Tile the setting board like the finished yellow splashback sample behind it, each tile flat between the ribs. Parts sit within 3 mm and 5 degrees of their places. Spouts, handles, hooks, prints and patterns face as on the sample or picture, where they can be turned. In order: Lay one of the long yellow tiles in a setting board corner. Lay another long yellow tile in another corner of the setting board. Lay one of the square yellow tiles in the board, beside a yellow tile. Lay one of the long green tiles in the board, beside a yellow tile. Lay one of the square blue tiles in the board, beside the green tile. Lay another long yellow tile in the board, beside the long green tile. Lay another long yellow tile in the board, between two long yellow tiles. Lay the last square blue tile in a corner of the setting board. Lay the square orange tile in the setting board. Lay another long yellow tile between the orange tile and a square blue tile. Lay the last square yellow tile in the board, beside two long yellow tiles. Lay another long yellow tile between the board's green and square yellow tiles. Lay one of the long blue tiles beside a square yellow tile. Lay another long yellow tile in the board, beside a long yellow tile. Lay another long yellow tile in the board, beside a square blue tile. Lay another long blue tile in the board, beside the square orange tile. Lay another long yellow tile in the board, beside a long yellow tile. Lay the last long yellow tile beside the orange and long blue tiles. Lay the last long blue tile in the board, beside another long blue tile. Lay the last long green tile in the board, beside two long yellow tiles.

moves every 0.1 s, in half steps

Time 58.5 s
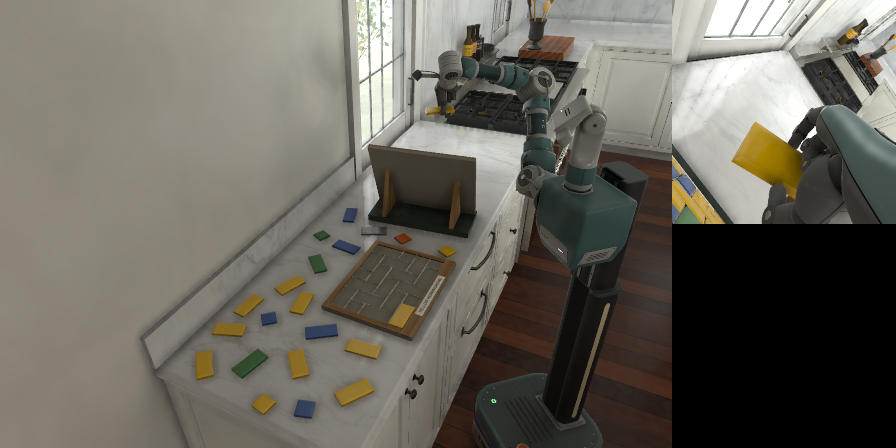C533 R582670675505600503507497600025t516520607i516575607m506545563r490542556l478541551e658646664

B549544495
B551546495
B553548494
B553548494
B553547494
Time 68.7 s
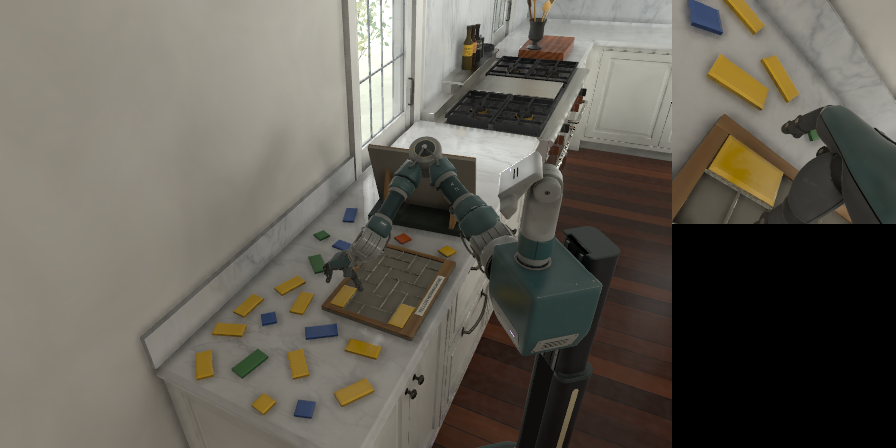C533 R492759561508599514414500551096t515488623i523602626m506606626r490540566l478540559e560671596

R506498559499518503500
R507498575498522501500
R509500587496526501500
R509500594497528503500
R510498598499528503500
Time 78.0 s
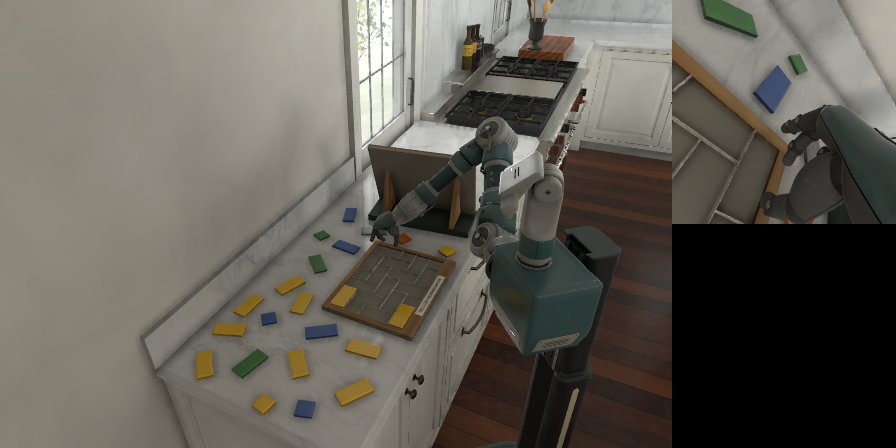C533 R531761615511598519414500551053t515515625i524602626m507563626r490540566l479539560e610659596

Rt500503500m500494500
Rt500503500m500494500
Rt500503500m500494500
Rt500504500m500494500
Rm500495499
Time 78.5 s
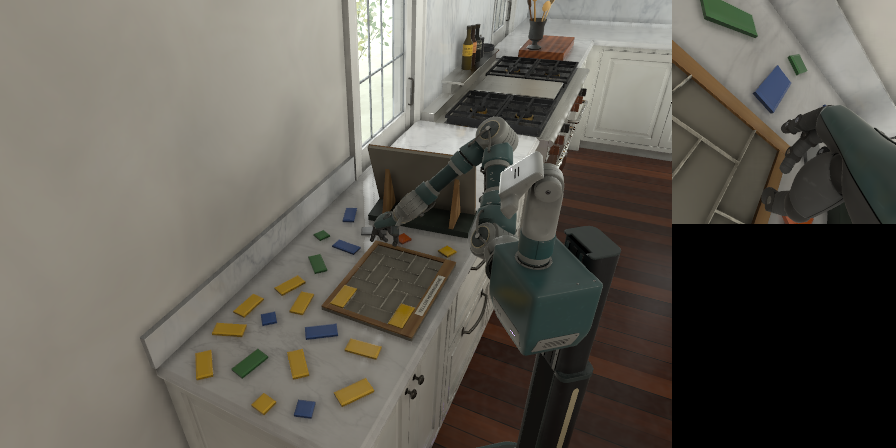C533 R531761615511598519414500551043t515519625i524602626m507554626r490540566l479539560e610659596

Rt500504499
Rt500504500
Rt500504500
hold
Rt500504500
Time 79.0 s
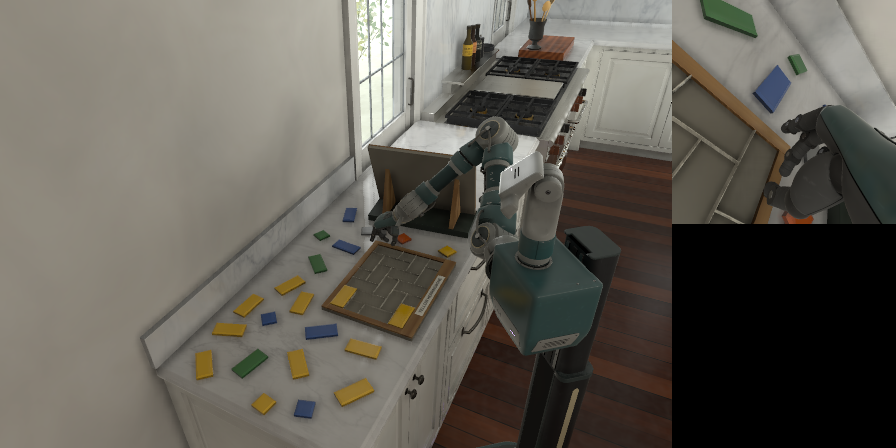C533 R531761615511598519414500551036t515525624i524602626m506551625r490540566l479539560e610659596

hold
Rt499504500
Rt499504500
hold
Rt500503500
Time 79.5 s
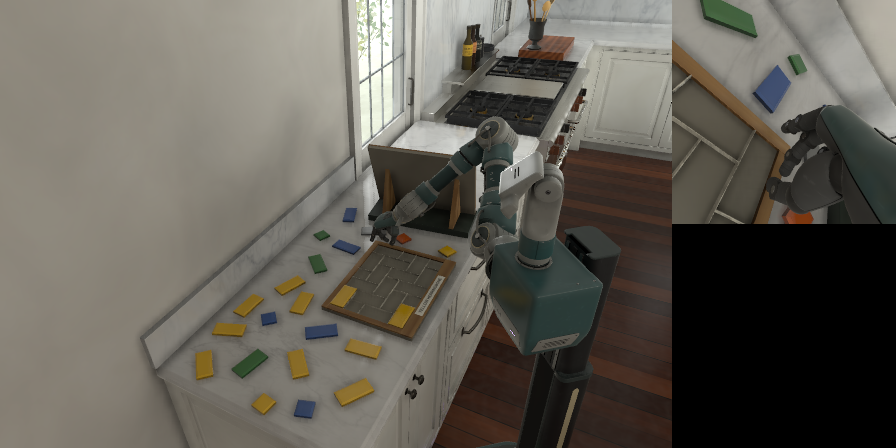C533 R531761615511598519414500551031t515531624i524602626m506551625r490540566l479539560e610659596

Rt500503500
Rt500503500
Rt500503500
Rt500503500
Rt500503500
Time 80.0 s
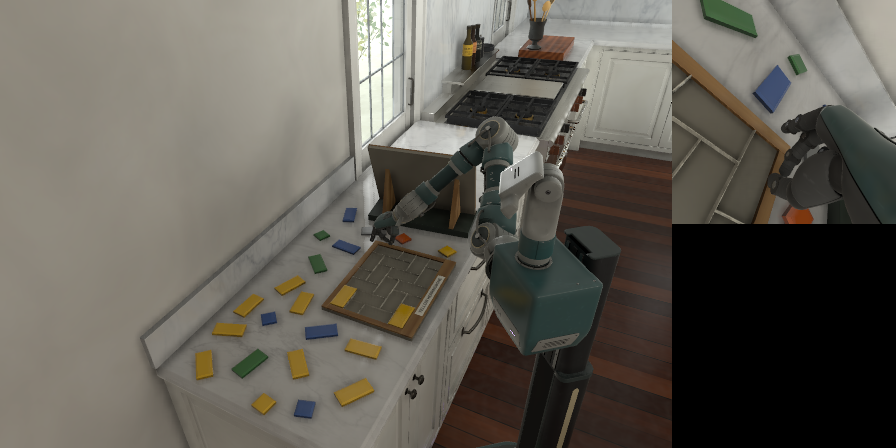C533 R531761615511598519414500551026t515535624i524602626m506551625r490540566l479539560e610659596

Rt500504500
hold
Rt500504500
Rt500503500
Rt500504500
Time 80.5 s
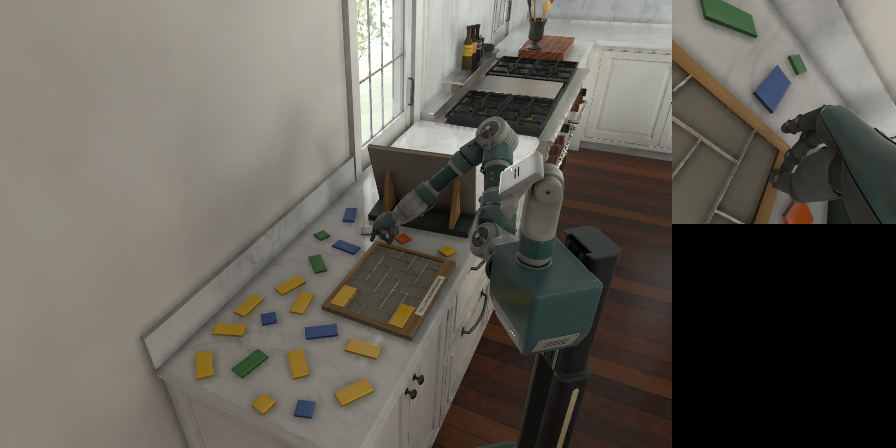C533 R531761615511598519414500551022t515540625i524602626m506551625r490540566l479539560e610659596

Rt500503499i500499500m500498499
Rt500507497i500497501m499496498r500500498l500500498
Rt500502500i500500499m500499500r499500500l501500500
Ri500501499r500500501
Ri500501499r500500501l500500501
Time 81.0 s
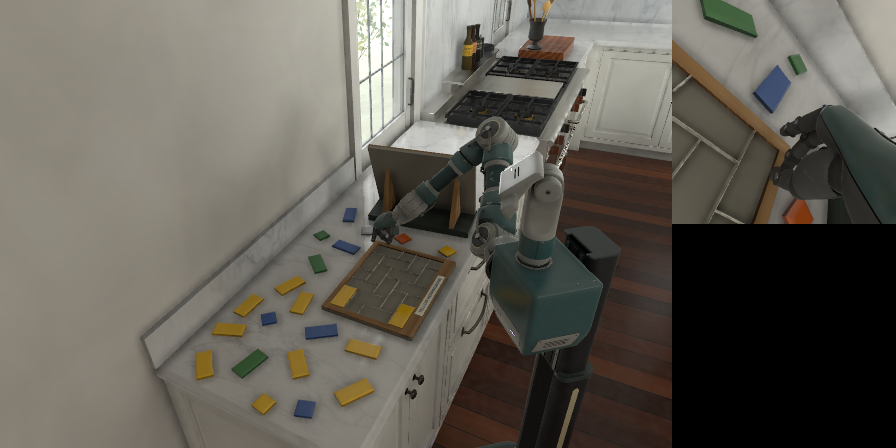C533 R531761615511598519414500551017t515542625i524597627m507551626r490540566l479539559e610659596

hold
Ri500503498
Ri500504498
Rt500502499i500508498m499498499
Rt500506497i500505499m499496498r500500498l501500498
Rt500508496i500503499m499495497r500500497l501500497
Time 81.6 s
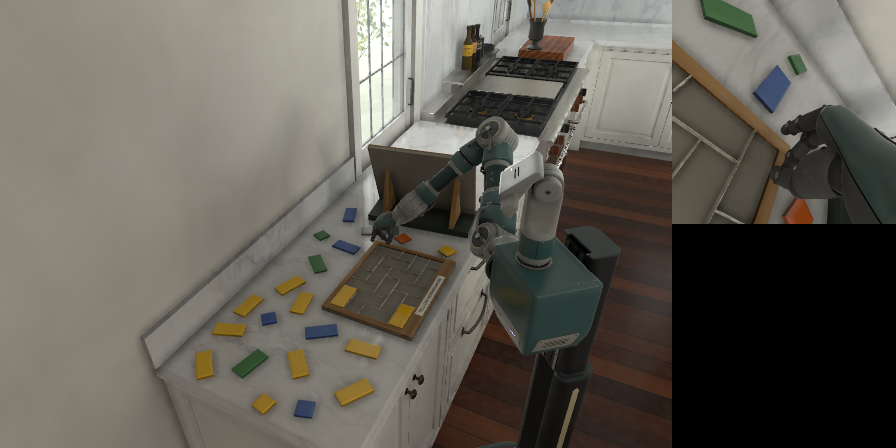C533 R531761615511598519414500551017t516544624i523600626m506551625r490540565l479539558e610659596

Rt500504499i500501500m500497499r500500497
Rt499501499i500502499m500498499r500500498
R497494505500504500500t499492502i500503499m501508502
R493486517498508501500t498468504i500503499m501532504r500500501l500500501
R485486532496516501500t499450500i500504499m501550501r500500502l500500502
